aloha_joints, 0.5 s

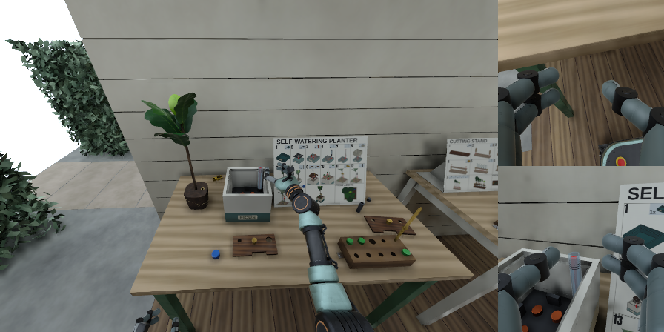R joints 26 -7 80 43 -25 43, 766 -106 1054, 94 35 -2, 35 -94 0, 41, tips 0 -30 145, 12 28 146, -12 29 146. L joints -57 10 137 0 -29 88, 307 243 844, 78 -6 -63, -17 -98 -11, 42, tips 0 30 146, 12 -29 147, -12 -29 146. Torso joints 723. Base. Head 0 35. Camera 139 0 1504, 82 0 -57, 0 -100 0
[-0.994, 0.182, 2.392, 0.009, -0.501, 1.544, 0.33, 0.000, 0.030, 0.146, 0.012, -0.029, 0.147, -0.012, -0.029, 0.146, 0.448, -0.126, 1.402, 0.749, -0.440, 0.749, 0.33, 0.000, -0.030, 0.145, 0.012, 0.028, 0.146, -0.012, 0.029, 0.146, 0.723, 0.000, 0.000, 0.000, 0.002, 0.608]

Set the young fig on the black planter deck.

[-0.995, 0.178, 2.393, 0.010, -0.500, 1.538, 0.33, 0.000, 0.030, 0.146, 0.012, -0.030, 0.147, -0.012, -0.029, 0.146, 0.445, -0.126, 1.406, 0.748, -0.442, 0.751, 0.32, 0.000, -0.030, 0.145, 0.012, 0.028, 0.146, -0.012, 0.028, 0.146, 0.723, -0.002, 0.066, 0.082, 0.002, 0.608]
